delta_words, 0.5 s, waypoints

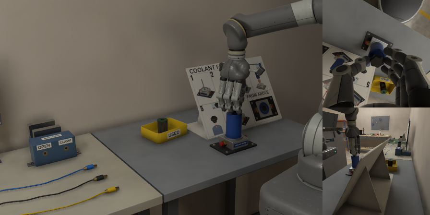R 259 442 1339, 0 100 1, -60 1 -80, 37, tips 0 -29 176, 30 28 178, 0 31 178, -30 26 178. Camera 607, -1 31 95, 100 3 0

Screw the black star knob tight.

R right 1 near 1 cw 21 close 19t500524491i500488497m500484496r500488497
